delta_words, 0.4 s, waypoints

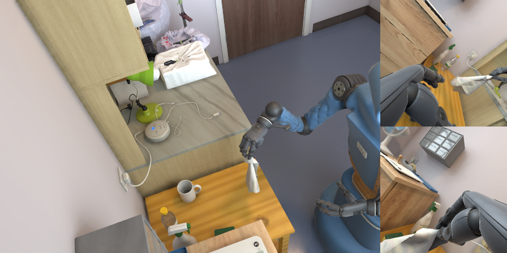R 46 1094 771, -40 83 -40, -59 -56 -58, 0, tips 14 41 124, 24 51 125, 6 53 125, -13 48 121. L 343 1209 620, -57 13 81, 81 -12 58, 96, tips 17 13 122, 29 -106 124, 6 -107 125, -18 -107 121. Camera 1914, -14 74 66, 98 19 0

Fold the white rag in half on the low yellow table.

R right 1 down 9 near 6 ccw 3t505524490i499486494m500493496r500500500 L left 1 tipaway 0
